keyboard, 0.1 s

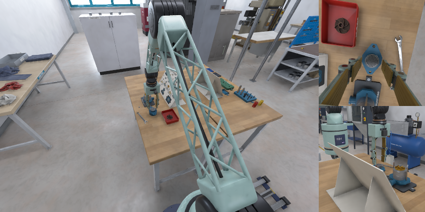R -63 764 858, 0 100 0, -94 0 -34, 65. Camera 858, 0 66 75, 100 0 0

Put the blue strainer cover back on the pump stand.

> f9 s1
